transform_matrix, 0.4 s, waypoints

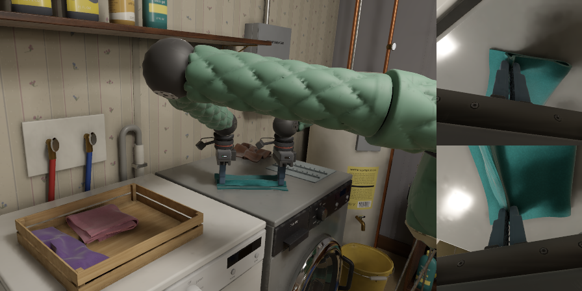R 605 -49 25, 0 -1 -100, 72 -70 0, 4. L 758 102 26, 0 0 -100, 71 -70 0, 4. Base. Camera 36 944 449, 64 -72 -26, -74 -67 4
right matrix: 0.699 0.716 -0.003 0.605 0.716 -0.699 -0.006 -0.049 -0.006 0.001 -1.000 0.025; gripper: 0.004
left matrix: 0.703 0.711 -0.001 0.758 0.711 -0.703 0.002 0.102 0.000 -0.002 -1.000 0.026; gripper: 0.004
base: 0.000 0.000 0.000

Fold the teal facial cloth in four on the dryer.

right matrix: 0.698 0.716 0.001 0.604 0.716 -0.698 -0.002 -0.049 -0.001 0.002 -1.000 0.023; gripper: 0.005
left matrix: 0.701 0.713 -0.001 0.758 0.713 -0.701 0.002 0.102 0.001 -0.002 -1.000 0.023; gripper: 0.005
